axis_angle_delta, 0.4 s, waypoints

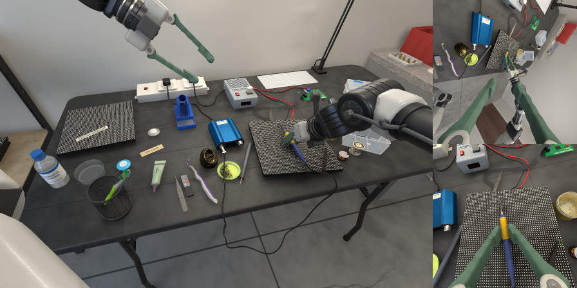R 805 107 48, 43 39 -82, 67 -74 0, 14. L 624 337 318, 38 -65 -66, 61 -36 71, 44. Camera 225 43 554, 60 37 -71, 53 -85 0

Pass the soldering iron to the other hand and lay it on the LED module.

right position: 0.0 0.0 0.0; rotation: 0.85 0.53 0.00 0.5; gripper: 4.0
